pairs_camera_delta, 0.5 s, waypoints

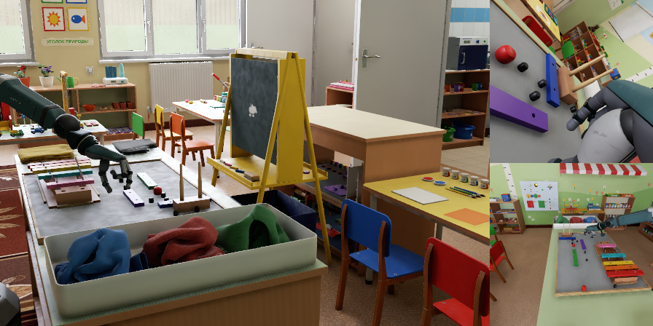R -373 70 1589, 21 98 -4, 97 -21 -14, 26, tips 15 19 124, 15 76 125, 7 43 74. Base. Camera 534, 0 -97 -25

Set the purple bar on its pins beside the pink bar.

position x=+24 y=-1 z=+62 rotation rx=-23.1 ry=-26.4 rz=+2.4 thumb thumb_x=+0 thumb_y=+0 thumb_z=+0 index index_x=+0 index_y=+0 index_z=+0 middle middle_x=+0 middle_y=+0 middle_z=+0
